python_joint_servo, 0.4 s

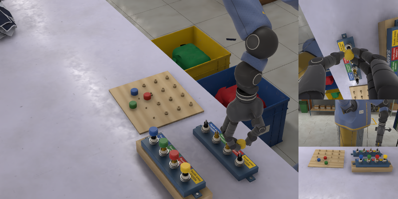R joints -37 138 33 113 -61 27 -155, 696 -369 1032, -1 0 -100, 56 -83 -1, 17, tips 0 -21 176, 15 19 178, -15 18 178. Torso joints 625. Base. Camera 1848 -162 2124, -71 -32 -62, -38 92 -4
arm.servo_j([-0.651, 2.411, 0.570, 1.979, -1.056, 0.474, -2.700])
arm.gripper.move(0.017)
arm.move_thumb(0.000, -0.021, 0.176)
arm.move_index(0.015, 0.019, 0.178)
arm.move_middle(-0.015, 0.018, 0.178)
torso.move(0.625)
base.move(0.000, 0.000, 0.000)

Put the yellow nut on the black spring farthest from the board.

arm.servo_j([-0.660, 2.406, 0.565, 1.983, -1.043, 0.460, -2.692])
arm.gripper.move(0.003)
arm.move_thumb(0.000, -0.011, 0.172)
arm.move_index(0.015, 0.010, 0.175)
arm.move_middle(-0.015, 0.009, 0.175)
